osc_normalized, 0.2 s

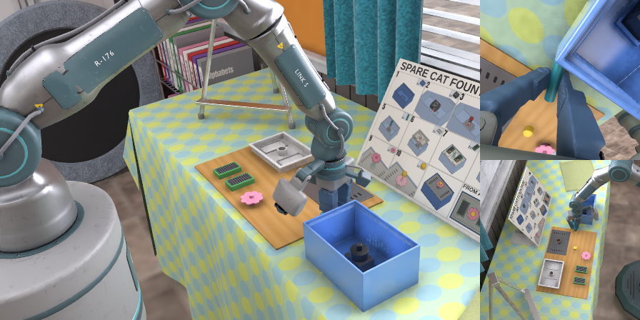R 606 -91 21, 0 1 -100, -96 -28 0, 17. Camera 42 -838 726, 38 79 -49, 86 -49 -13

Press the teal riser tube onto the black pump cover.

[-0.017, 0.146, 0.072, -0.019, 0.003, -0.049, 1.00]
